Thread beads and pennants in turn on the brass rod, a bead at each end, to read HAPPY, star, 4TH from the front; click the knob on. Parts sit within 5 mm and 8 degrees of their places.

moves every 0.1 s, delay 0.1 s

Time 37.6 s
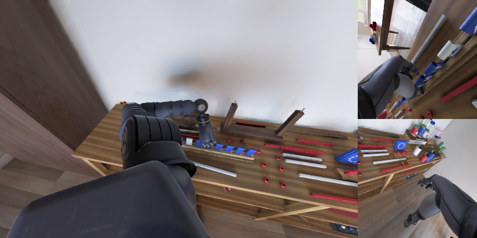C546 R623578220500600500594500534096t515488623i521606624m504606625r487607622l472604602e595568141 L541642340551585512520475595020t515478625i515429626m507457575r490460567l478461560e447592347 E570546

L500498501
Li500507500
Lt500495500i500507500
Lt500495500i500507500
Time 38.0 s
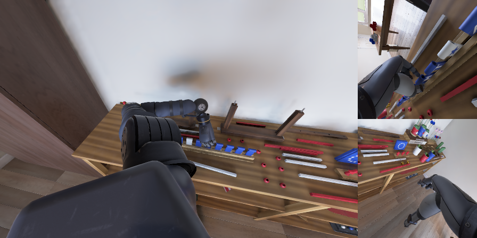C546 R623578220500600500594500534096t515488623i521606624m504606625r487607622l472604602e595568141 L541641340551585512520475595010t515471625i516435626m507457575r490460567l478461560e447591347 E570546

Lt500495500i501507500
Lt500495500i501507500
Lt500496498i501506498m500500499r500500499l500500499
Lt501492497i501508496m500500497r500500497l501500497
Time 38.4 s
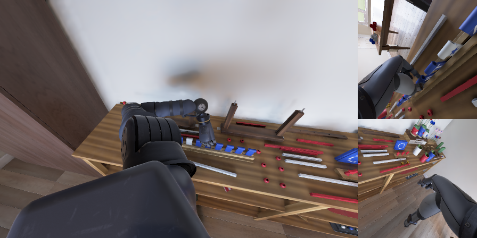C546 R623578220500600500594500534096t515488623i521606624m504606625r487607622l472604602e595568141 L541641340551585512520475595005t515468625i516441627m507457575r490460567l478461560e447591347 E570546

Li501507497
Lt501489498i501509498m500500497r500500497
Lm500500497r500500497l500500497
hold
